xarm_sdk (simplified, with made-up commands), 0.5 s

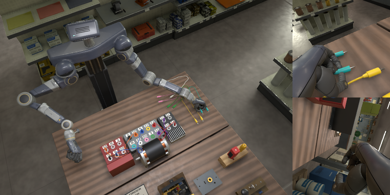R 549 -422 201, 48 -69 -53, 82 57 0, 15, tips 17 26 106, 17 68 108, 6 44 74, -10 41 66, -21 40 59. L 582 592 -4, 45 -7 -89, -15 -99 0, 0, tips 18 -35 106, 18 -57 107, 7 -43 71, -10 -40 63, -21 -39 57. Base. Camera 1181 -140 1587, -50 22 -84, 48 88 -5
right.set_servo_cartesian([548.5, -421.6, 201.1, 179.9, 57.9, 124.8])
right.set_gripper_position(130)
right.move_thumb(17.4, 26.0, 106.1)
right.move_index(17.3, 67.6, 107.8)
right.move_middle(5.9, 43.8, 74.1)
right.move_ring(-10.0, 40.7, 65.5)
right.move_little(-21.2, 39.6, 59.2)
left.set_servo_cartesian([582.0, 591.7, -3.9, -179.9, -26.9, -8.8])
left.set_gripper_position(2)
left.move_thumb(17.9, -35.0, 105.8)
left.move_index(18.4, -57.2, 107.3)
left.move_middle(6.6, -43.2, 71.1)
left.move_ring(-9.9, -40.0, 62.9)
left.move_little(-21.0, -39.4, 56.7)
base.move(0.0, 0.0, 0.0)

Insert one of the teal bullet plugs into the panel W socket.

right.set_servo_cartesian([548.7, -421.2, 201.2, 179.9, 57.9, 124.8])
right.set_gripper_position(134)
right.move_thumb(17.0, 26.7, 106.4)
right.move_index(17.2, 67.9, 107.7)
right.move_middle(5.8, 43.8, 74.6)
right.move_ring(-10.0, 40.7, 65.6)
right.move_little(-20.9, 39.6, 59.1)
left.set_servo_cartesian([581.0, 595.7, 51.6, -179.7, -28.7, -9.8])
left.set_gripper_position(0)
left.move_thumb(17.7, -40.2, 104.0)
left.move_index(19.4, -51.8, 105.4)
left.move_middle(6.6, -43.3, 65.2)
left.move_ring(-9.8, -40.5, 57.8)
left.move_little(-20.8, -39.8, 53.4)
base.move(0.0, -0.1, 0.0)
